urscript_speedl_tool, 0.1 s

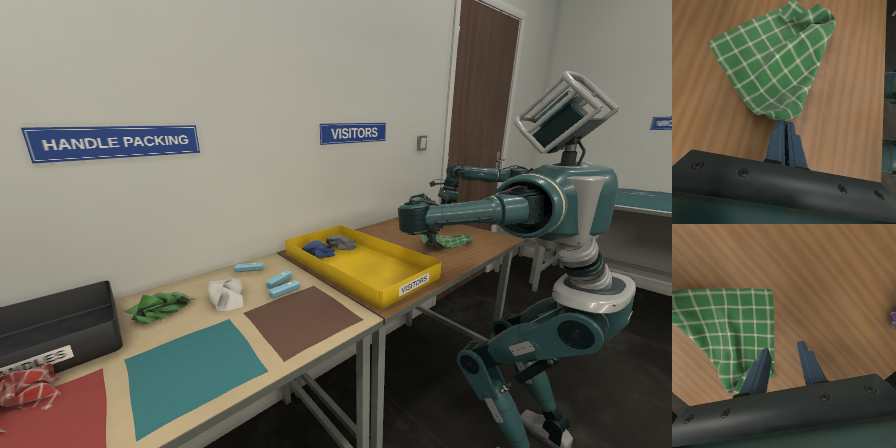R 503 406 1404, -20 98 -2, -9 1 100, 37. L 394 456 1186, 40 86 31, 61 0 -80, 2. Base. Camera 1287, -1 30 95, 100 2 0

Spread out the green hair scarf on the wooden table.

speedl(in_tool([0.103, -0.006, 0.020, -0.07, -0.08, 0.36]), a=5) # right
rq_move(176) # right
speedl(in_tool([0.000, 0.000, 0.000, 0.00, 0.00, 0.00]), a=5) # left
rq_move(244) # left
set_base([0.000, 0.000, 0.00])
